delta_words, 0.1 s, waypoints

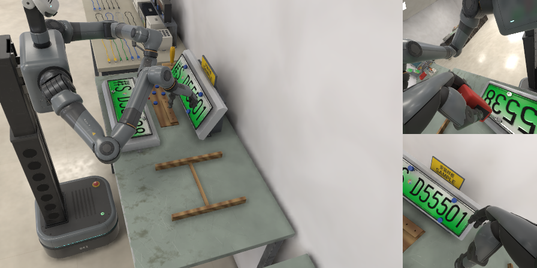R -6 943 1180, -3 100 9, 92 -1 38, 80, tips 17 -2 124, 28 95 125, 6 95 125, -17 95 121. L -184 939 1284, -1 100 0, 15 0 99, 34, tips 25 -20 124, 26 -72 125, 6 -69 124, -14 -43 57. Base. Camera 1209, 6 69 72, 100 -9 0

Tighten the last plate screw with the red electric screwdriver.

R right 0 tipaway 0 open 1t500500500i500500500m500500500r500500500 L left 1 up 2 close 15t505447473i498529490m500526486r500500500 B500500500
